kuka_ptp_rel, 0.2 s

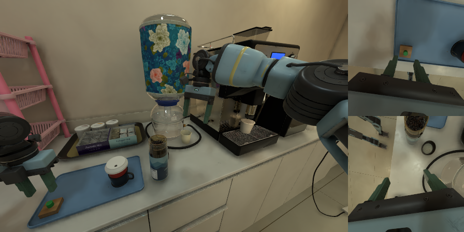R joints 152 24 -119 52 -46 101 -94, 602 -239 252, -10 17 -98, 88 47 0, 90. L joints 129 46 -93 89 98 -95 42, 557 284 97, 0 0 -100, -2 -100 0, 42. Torso joints 393. Base. Head -17 22. Camera 208 -28 434, 89 -27 -38, -30 -96 0

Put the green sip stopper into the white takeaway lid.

R: PTP_REL {A1 -0.02, A2 -0.04, A3 0.00, A4 -0.07, A5 0.00, A6 0.02, A7 -0.02}
L: PTP_REL {A1 -2.37, A2 0.70, A3 -0.38, A4 1.08, A5 -1.63, A6 2.15, A7 0.22}
